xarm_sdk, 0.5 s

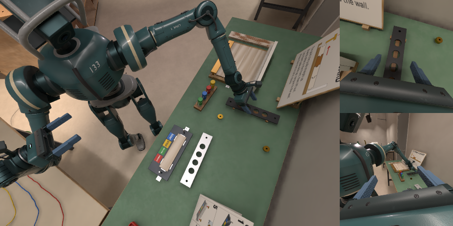R 320 -64 1247, -30 95 -7, 92 31 25, 110. L 398 674 881, 53 40 -75, 59 -80 0, 80. Base. Camera 616 209 1663, -43 6 -90, 39 91 -13
right.set_servo_cartesian([320.1, -63.7, 1247.4, 105.7, -75.1, -177.5])
right.set_gripper_position(850)
left.set_servo_cartesian([397.6, 673.6, 881.1, -179.7, -41.5, 36.2])
left.set_gripper_position(620)
base.move(0.0, 0.0, 0.0)

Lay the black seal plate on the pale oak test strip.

right.set_servo_cartesian([320.2, -63.3, 1247.4, 105.7, -75.1, -177.6])
left.set_servo_cartesian([409.6, 684.0, 846.2, -179.4, -42.5, 36.9])
base.move(0.1, -0.1, 0.0)
